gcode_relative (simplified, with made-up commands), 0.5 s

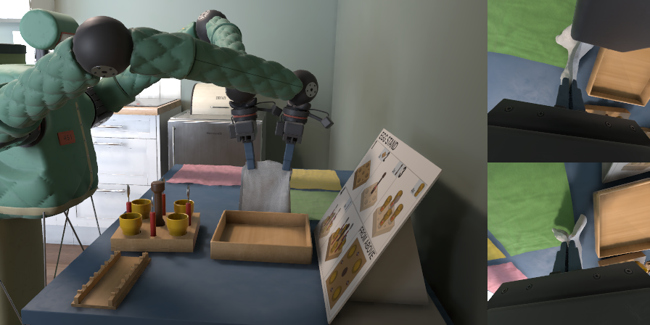R 861 -129 144, -14 -2 -99, 13 -99 0, 2. L 768 -141 143, 14 2 -99, 13 -99 -1, 3. Base. Camera 1008 -1331 419, -21 95 -22, 98 22 2

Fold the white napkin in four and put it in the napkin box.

T1 G91 G1 X0.1 Y0.9 Z0.0 A0.0 B0.0 C0.0 S0.0
T2 G91 G1 X0.0 Y1.1 Z0.2 A0.0 B0.0 C0.0 S0.0
M100 (base) 13.3 -56.4 0.1
